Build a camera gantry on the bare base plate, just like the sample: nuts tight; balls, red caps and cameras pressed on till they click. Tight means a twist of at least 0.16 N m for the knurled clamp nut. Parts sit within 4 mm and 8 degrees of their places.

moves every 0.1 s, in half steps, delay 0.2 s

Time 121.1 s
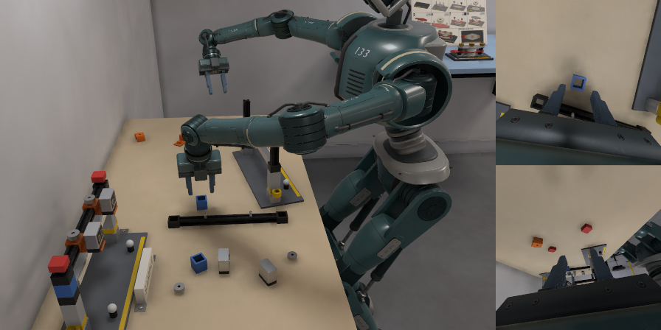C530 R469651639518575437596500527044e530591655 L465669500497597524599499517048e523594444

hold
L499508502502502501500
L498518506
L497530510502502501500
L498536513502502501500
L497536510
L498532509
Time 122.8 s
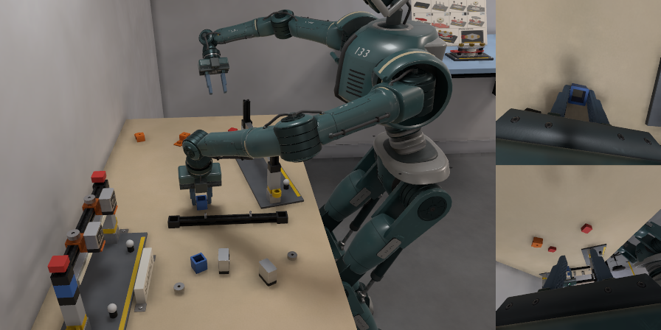C530 R469651639518575437596500527044e530591655 L464680504497597525599500515029e522601448

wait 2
L500492500
L502480501
L504464511
L508450523e497464500
L514436545500498500500
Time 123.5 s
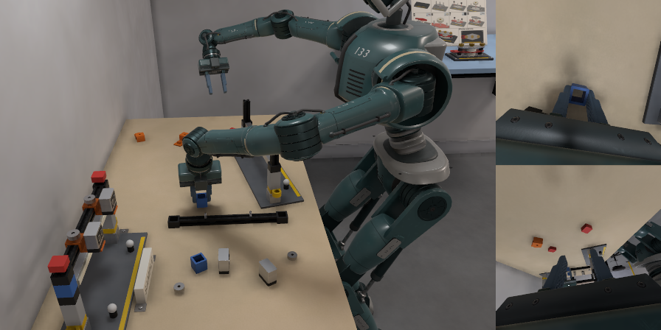C530 R469651639518575437596500527044e530591655 L464676505496597525599500515028e522598447

L520428567500496500500
L525424583501496498500
L528422593
L531422595500496500500
L531424595500496500500
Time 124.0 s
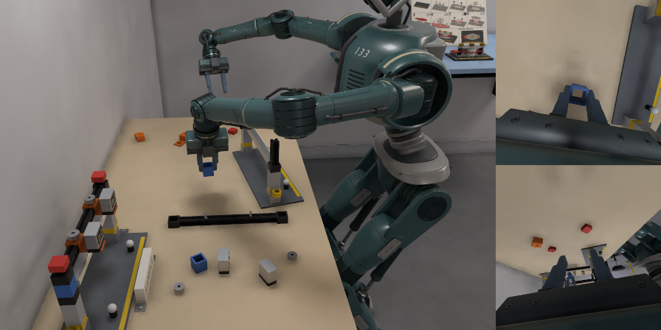C530 R469651639518575437596500527044e530591655 L470657523496597525598499518028e519587453

L529424596500496500500
L529424596
L531422595501496498500
L534424595e498452570
L540434594502496501500
